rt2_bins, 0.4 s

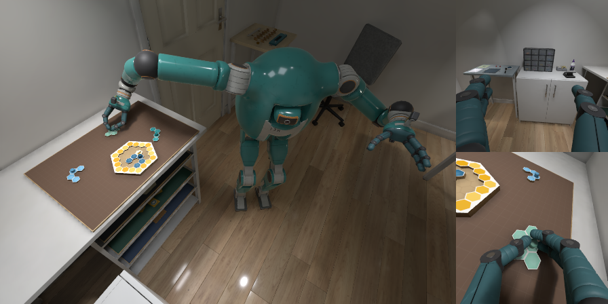R 54 -786 895, 67 -41 -62, -28 -91 30, 3, tips 0 -10 145, 12 5 145, -12 15 147. L 470 217 1111, 82 -57 -7, -57 -82 -3, 126, tips 0 75 145, 12 -74 147, -12 -74 147. Base. Camera 828 -376 1596, -64 11 -76, 11 99 5

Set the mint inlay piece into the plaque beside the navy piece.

0 150 142 156 125 128 114 255 128 128 128 128 128 128 128 128 128 128 128 128 128 128 128 0 128 128 128 128 128 128 128 128 128 128 128 128
